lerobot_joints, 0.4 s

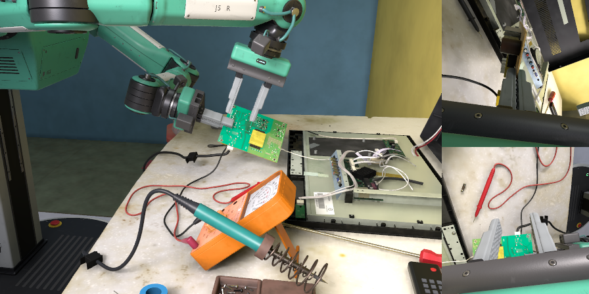R joints 97 36 -100 72 106 -103 -60, 656 -286 175, -32 -3 -95, -94 -9 32, 39. L joints 56 -4 -85 92 -16 -97 -41, 609 -153 105, 95 6 -31, 29 -57 77, 1. Torso joints 497. Camera 747 -1138 413, -15 93 -35, 99 15 0
{"right_j1.pos": 97.0, "right_j2.pos": 36.4, "right_j3.pos": -99.5, "right_j4.pos": 71.7, "right_j5.pos": 106.1, "right_j6.pos": -102.8, "right_j7.pos": -60.3, "right_grip.pos": 35, "left_j1.pos": 56.5, "left_j2.pos": -3.7, "left_j3.pos": -85.3, "left_j4.pos": 91.6, "left_j5.pos": -16.4, "left_j6.pos": -97.4, "left_j7.pos": -40.6, "left_grip.pos": 1, "t1.pos": 497.3}

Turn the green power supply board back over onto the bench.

{"right_j1.pos": 97.0, "right_j2.pos": 36.4, "right_j3.pos": -99.5, "right_j4.pos": 71.7, "right_j5.pos": 106.1, "right_j6.pos": -102.7, "right_j7.pos": -60.3, "right_grip.pos": 35, "left_j1.pos": 47.9, "left_j2.pos": -3.9, "left_j3.pos": -80.0, "left_j4.pos": 90.1, "left_j5.pos": -25.4, "left_j6.pos": -92.9, "left_j7.pos": -17.0, "left_grip.pos": 0, "t1.pos": 497.7}
